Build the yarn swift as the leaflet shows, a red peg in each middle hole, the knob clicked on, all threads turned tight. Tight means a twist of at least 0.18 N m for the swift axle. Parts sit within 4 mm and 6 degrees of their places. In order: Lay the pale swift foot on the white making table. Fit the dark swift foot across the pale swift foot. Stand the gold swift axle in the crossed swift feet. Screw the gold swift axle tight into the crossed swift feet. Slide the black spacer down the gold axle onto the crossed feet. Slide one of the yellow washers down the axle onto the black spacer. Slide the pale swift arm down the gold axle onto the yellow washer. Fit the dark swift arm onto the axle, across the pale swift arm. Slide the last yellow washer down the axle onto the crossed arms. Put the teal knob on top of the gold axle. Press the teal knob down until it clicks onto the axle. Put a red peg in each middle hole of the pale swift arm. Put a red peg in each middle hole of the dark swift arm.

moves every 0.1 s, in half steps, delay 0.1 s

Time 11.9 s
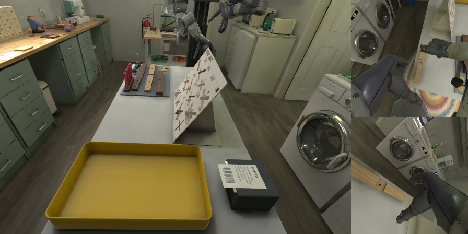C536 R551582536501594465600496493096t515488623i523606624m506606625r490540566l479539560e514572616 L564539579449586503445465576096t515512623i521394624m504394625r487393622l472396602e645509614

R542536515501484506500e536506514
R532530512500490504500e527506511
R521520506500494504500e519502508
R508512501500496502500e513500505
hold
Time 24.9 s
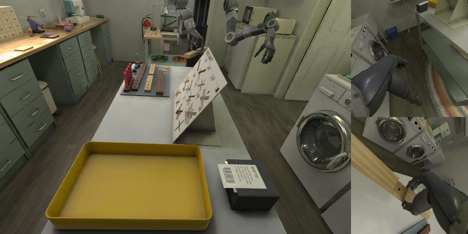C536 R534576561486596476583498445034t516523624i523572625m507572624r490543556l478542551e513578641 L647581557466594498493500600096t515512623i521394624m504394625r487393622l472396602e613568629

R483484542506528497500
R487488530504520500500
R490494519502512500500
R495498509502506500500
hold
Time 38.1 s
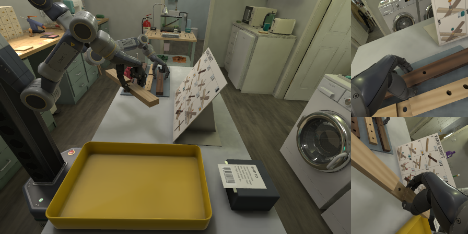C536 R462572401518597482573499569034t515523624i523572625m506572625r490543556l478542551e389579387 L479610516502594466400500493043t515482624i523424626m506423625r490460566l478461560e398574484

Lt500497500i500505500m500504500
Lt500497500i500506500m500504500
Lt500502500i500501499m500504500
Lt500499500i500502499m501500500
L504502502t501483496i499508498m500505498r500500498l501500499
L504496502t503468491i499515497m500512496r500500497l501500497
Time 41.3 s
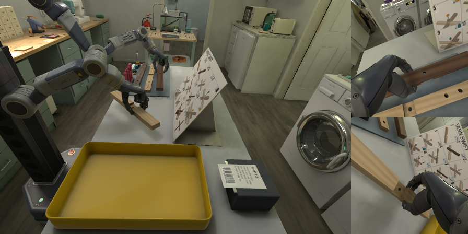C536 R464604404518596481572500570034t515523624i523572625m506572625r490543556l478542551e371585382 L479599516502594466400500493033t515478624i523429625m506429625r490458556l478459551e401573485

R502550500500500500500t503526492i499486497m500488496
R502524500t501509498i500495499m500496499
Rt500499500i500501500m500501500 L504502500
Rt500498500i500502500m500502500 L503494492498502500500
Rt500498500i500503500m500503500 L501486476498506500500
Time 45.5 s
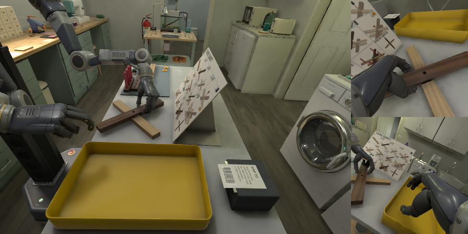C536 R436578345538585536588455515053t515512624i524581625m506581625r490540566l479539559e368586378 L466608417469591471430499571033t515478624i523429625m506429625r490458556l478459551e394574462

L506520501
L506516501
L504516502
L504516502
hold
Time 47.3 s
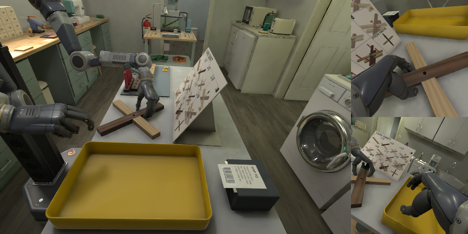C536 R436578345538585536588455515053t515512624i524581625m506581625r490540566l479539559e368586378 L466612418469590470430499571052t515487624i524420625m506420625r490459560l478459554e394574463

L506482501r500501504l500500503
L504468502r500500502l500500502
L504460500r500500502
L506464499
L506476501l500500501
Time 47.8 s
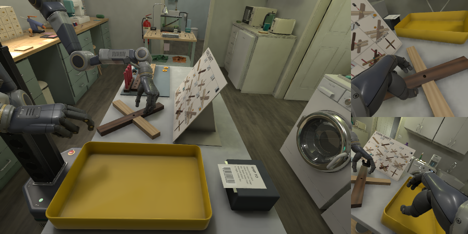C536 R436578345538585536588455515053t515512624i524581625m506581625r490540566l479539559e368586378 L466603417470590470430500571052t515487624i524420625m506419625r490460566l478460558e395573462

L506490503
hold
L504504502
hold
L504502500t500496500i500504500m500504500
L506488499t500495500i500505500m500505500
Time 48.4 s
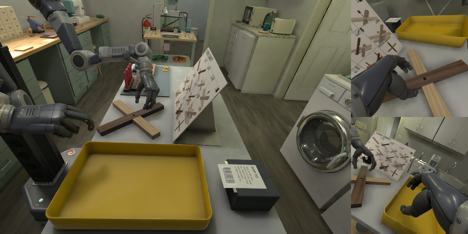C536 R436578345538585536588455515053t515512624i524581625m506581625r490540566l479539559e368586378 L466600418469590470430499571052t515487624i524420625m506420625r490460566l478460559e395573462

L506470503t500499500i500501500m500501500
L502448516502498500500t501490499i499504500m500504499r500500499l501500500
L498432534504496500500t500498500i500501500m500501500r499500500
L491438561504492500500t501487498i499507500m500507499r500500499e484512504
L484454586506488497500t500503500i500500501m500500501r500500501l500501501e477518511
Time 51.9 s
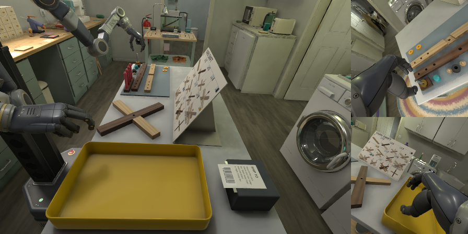C536 R436578345538585536588455515053t515512624i524581625m506581625r490540566l479539559e368585378 L434584571499600500400499499041t515482624i523425625m506425626r490460566l479461560e393571511

hold
L502518500
L500538500500498498500
L500560498
L500572498
L500570500
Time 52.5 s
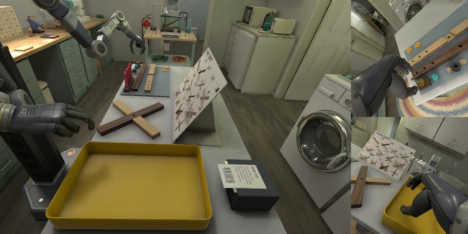C536 R436578345538585536588455515053t515512624i524581625m506581625r490540566l479539559e368585378 L433593571500600500400500498041t515482624i523425625m506425626r490460566l479461560e389574508

L500558500
L502544500
L502532500t500496500i500503500m500505499
L502520502t500495500i500504500m500505500
Li500504500m500505500
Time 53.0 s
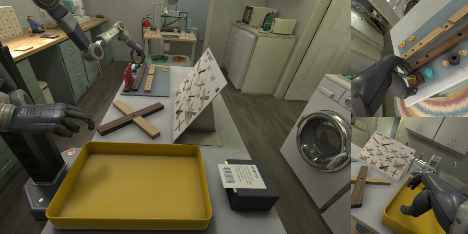C536 R436578345538585536588455515053t515512624i524581625m506581625r490540566l479539559e368585378 L433605571500600500400500498037t515480624i523427625m506428625r490460566l479461560e387576505

Lt500496500i500504500m500504500
Lt500497500i500504500m500505500
L504504500t500497500i500504500m500505500
Lt500497500i500504500m500505500
Lt500497500i500504500m500505500
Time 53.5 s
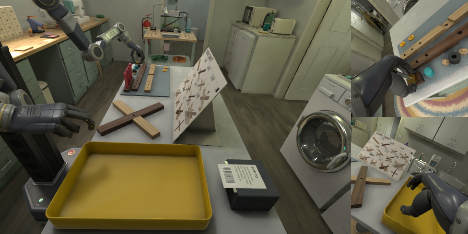C536 R436578345538585536588455515053t515512624i524581625m506581625r490540566l479539559e368585378 L433606571500600500400500498025t515475624i523433625m506435625r490460566l479461560e387576505

L502502500t500501500i500504500m501500500
L502494500i500504500
L502486500t500494499i500501500m500504499r500500499l500500499
L502480502t501483496i499506498m499509497r500500497l500499498
L502478502t502479494i499508497m499511496l501500497
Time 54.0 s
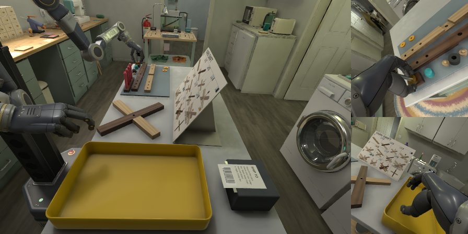C536 R436578345538585536588455515053t515512624i524581625m506581625r490540566l479539559e368585378 L433603571500600500400500498020t515473624i524437625m506438625r490460566l479461559e387576506

L502472502t501486496i499506498r500500497l501499497
L502466500t500492498i499505499m500505498r500500497
L502464500t500493497i499506498m500505498r500500497l501500498
L504470500t500492497i499507498r500500497l500500498
L504484500t501488496i499509497m500507498r500500497l500500498
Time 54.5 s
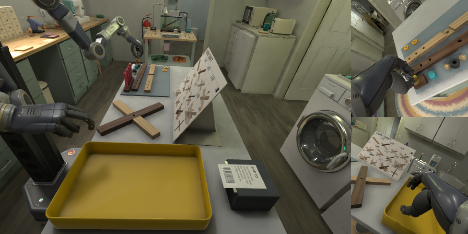C536 R436578345538585536588455515053t515512624i524581625m506581625r490540566l479539559e368585378 L433595571500600500400500498001t516459621i523442624m506445623r490460561l479460555e389574508

Lt501487495i499509497l500500498
Lt501485494i499510496m500508497r500499498l500499498
Lt501484493i498513495m500507497
L502502502500498500500t501488496i498510497m500504499
L502494502500494500500t501497499i499503499m500499500l500501500
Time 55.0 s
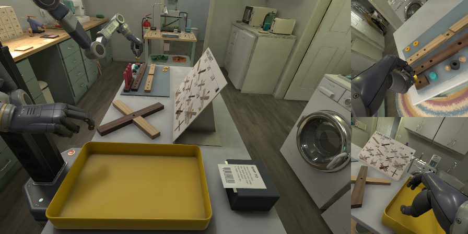C536 R436578345538585536588455515053t515512624i524581625m506581625r490540566l479539559e368585378 L433593571500600500400500498000t516457621i524442624m506451622r490459558l479459552e390574508

L504484500500490500500t500502500i499499499m500497500r500501501l500501501
L504472500500484500500t500503500i499498500m500496501e505500495
L502466500500480500500t500504500i499497500m500495501
L502470500500482500500t500505500i500497500m500494501
L502480502500486502500t499515502i500488500m500479502r500500503l500500502
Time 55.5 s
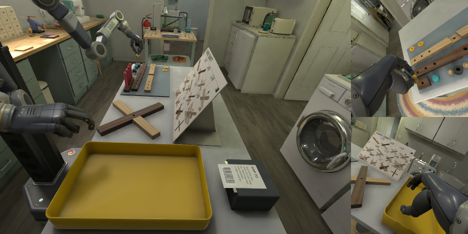C536 R436578345538585536588455515053t515512624i524581625m506581625r490540566l479539559e368586378 L433587571501600500401501484004t516461621i524436625m506447622r491460559l478460553e392574507

L504490502500492502500t499517503i500485500m500473503r500500504l501501504
Lt499515503i499487500m500477502r500501503
Lt500509501i500497500m500494501r500500502l500500504
Li500502500m500503500r500500502l500500502
Lt500502500i500503500
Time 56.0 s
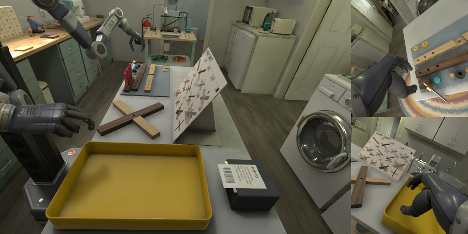C536 R436578345538585536588455515053t515512624i524581625m506581625r490540566l479539559e368586378 L433584571500600500402500479043t515480624i524422625m506421625r491461563l479461558e392573507

Li500502500r500500502l500500501
hold
Lr499499501
hold
hold
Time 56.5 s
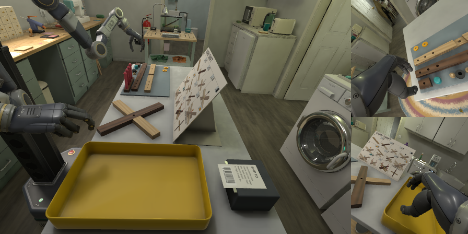C536 R436578345538585536588455515053t515512624i524581625m506581625r490540566l479539559e368586378 L433584571500600500402500480041t515481624i524425625m506425625r490460565l478461559e392573507

Lr500500501
hold
hold
L504492500500498500500
L508482501500496500500
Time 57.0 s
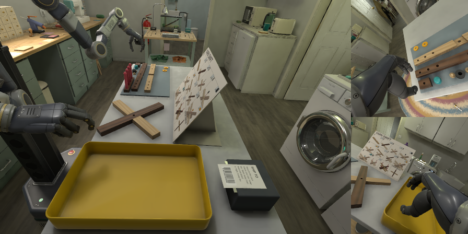C536 R436578345538585536588455515053t515512624i524581625m506581625r490540566l479539559e368586378 L433584571500600500402500479041t515481624i524425625m506425625r490460566l478461560e392573507

L523484505500490500500
L533492508500484500500
L539502509500480500500
L537510510500482500500
L527518507500488500500
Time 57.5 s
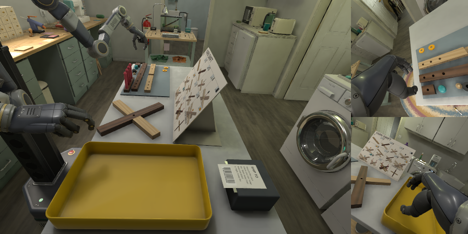C536 R436578345538585536588455515053t515512624i524581625m506581625r490540566l479539559e368586378 L441582573500600500406500466041t515481624i524425625m506425625r490460566l478461560e396571506

L514522502500494500500
L504518502
hold
hold
hold
L506502499500504500500
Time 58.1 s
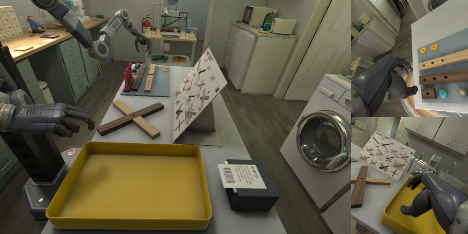C536 R436578345538585536588455515053t515512624i524581625m506581625r490540566l479539559e368586378 L442584573500600500407500464041t515481624i524425625m506425625r490460566l478461560e395572505

L506502497500512500500
L507502493500522500500
L509502491498528500500
L509504491498532500500
L509504493500530498500
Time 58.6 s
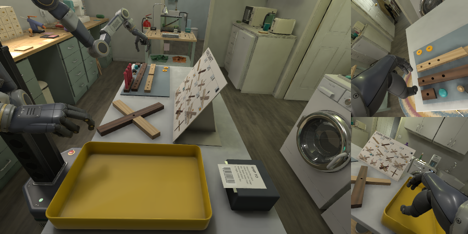C536 R436578345538585536588455515053t515512624i524581625m506581625r490540566l479539559e368586378 L443584572500600500402500480041t515481624i524425625m506425625r490460566l478461560e396570509

L509502493500524498500
L507502495500516500500
L504502498500508500500
hold
hold
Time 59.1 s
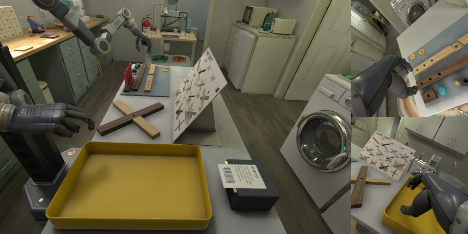C536 R436578345538585536588455515053t515512624i524581625m506581625r490540566l479539559e368586378 L444584570501600500400501497041t515481624i524425625m506425625r490460566l478461560e396569511

hold
L504520502500500502500
L504538502
L504558502
L502572500
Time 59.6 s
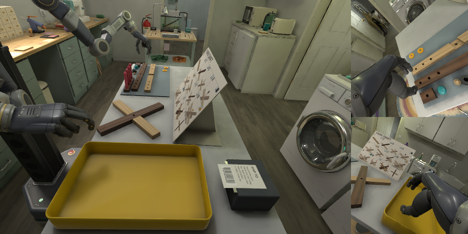C536 R436578345538585536588455515053t515512624i524581625m506581625r490540566l479539559e368586378 L444591570500600500400500497041t515481624i524425625m506425625r490460566l478461560e394571509

L502570500
L502558502
L502544502500502500500
L502532502t500496500i500504500m500503500
L502520500t500495500i500505500m500504500
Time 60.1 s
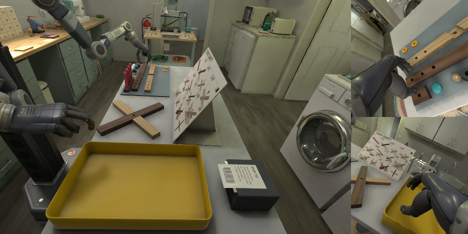C536 R436578345538585536588455515053t515512624i524581625m506581625r490540566l479539559e368586378 L444605570500600500400500498040t515481624i524426625m506425625r490460566l478461560e391574507

Li500505500m500504500
L504504500t500496500i500505500m500504500
Lt500496500i500505500m500504500
Lt500496500i500505500m500504500
Lt500496500i500505500m500504500
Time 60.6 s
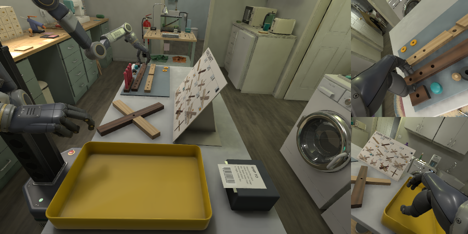C536 R436578345538585536588455515053t515512624i524581625m506581625r490540566l479539559e368586378 L444606570500600500400500498025t515474624i524434625m506432625r490460566l478461560e391574506

Lt500496500i500505500m500504500
L502502502t500496500i500505500m500504500
L502494502t500496500i500505500m500504500
L502486502t499496500i500505500m500504500
L504482500t499496500i500505500m500504500
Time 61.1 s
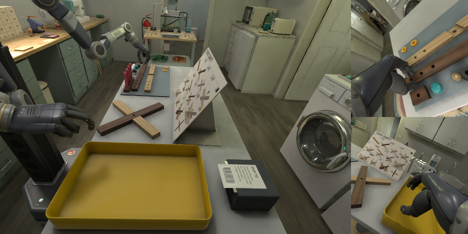C536 R436578345538585536588455515053t515512624i524581625m506581625r490540566l479539559e368586378 L444604570500600500400500498012t515468624i524442626m506438625r490460566l478461560e391574507

L504480500t500495500i500506500m500504500
L504472502t500495500i500506500m500504500
L504466502t500495500m500504500
L502466502t500495500m500504500
L502472500t500495500m500504500
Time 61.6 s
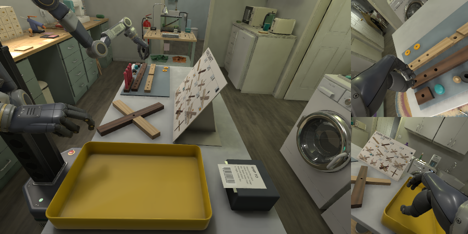C536 R436578345538585536588455515053t515512624i524581625m506581625r490540566l479539559e368586378 L444596570500600500400500498000t515461625i524449626m506445625r490460566l478461560e393572508

L504486500t500496500m500504500
L504498502t500496499i499502499m500501500
Lt501488495i498507497m500504497r500500498l501500498
Lt502478490i497511495m500509495r500500497l501500497
L502500500t502482492i498509496m500507496r500500498l501500498
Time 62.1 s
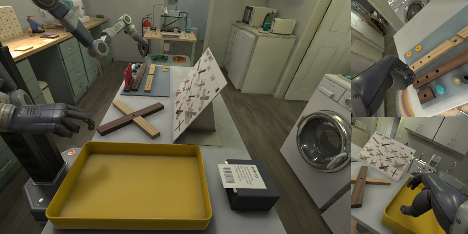C536 R436578345538585536588455515053t515512624i524581625m506581625r490540566l479539559e368586378 L444593570500600500400500498000t515455623i524450625m506448624r490460564l479461558e394571509

L502486500t502494497i499501499m500499499
L502470500500498500500t500513500i501487501m500486501r500500501l500500501
L504462500t500526501i501477501m501478501r500500502l500500502
L504464500t500526502i501478501m499480502e509490507
L502480502t500516501i499486500e507494505
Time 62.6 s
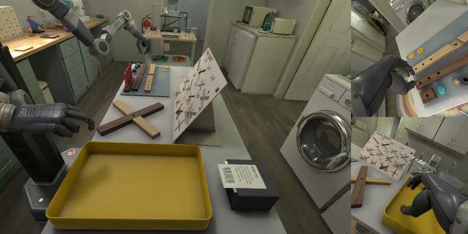C536 R436578345538585536588455515053t515512624i524581625m506581625r490540566l479539559e368585378 L444585570500600500400500497032t515476624i525430626m507428625r490460565l479461559e396569510

Li498495499m499496500l500500501
hold
L504502500
L502500500
L496490498
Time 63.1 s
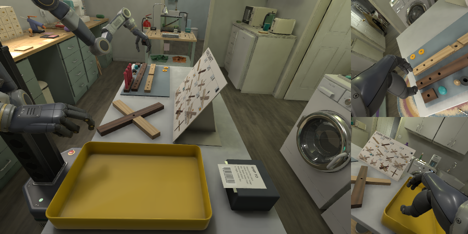C536 R436578345538585536588455515053t515512624i524581625m506581625r490540566l479539559e368586378 L444584570500600500400500497042t515482624i523425625m506424625r490460566l479461560e397569510

L485482496
L462486488
L444498483
L452514488
L473524493500500502500
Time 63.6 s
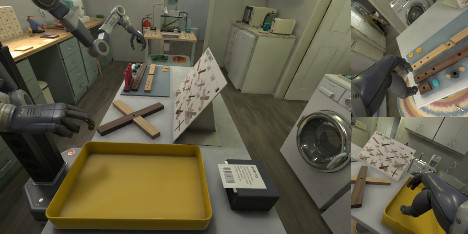C536 R436578345538585536588455515053t515512624i524581625m506581625r490540566l479539559e368586378 L434582567500600500400500497042t515482624i523425625m506424625r490460566l479461560e393572509

L492520497
hold
hold
hold
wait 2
B498502500
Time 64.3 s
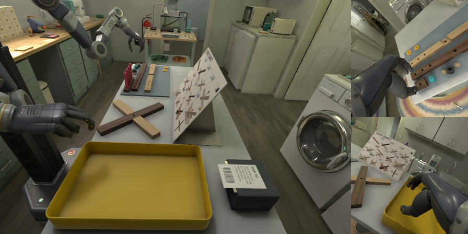C536 R436578345538585536588455515053t515512624i524581625m506581625r490540566l479539559e368586378 L432584567499600500400499497042t515482624i523425625m506424625r490460566l479461560e392573508

B493509500
B485518501
B477527502
B470535502
B465542502
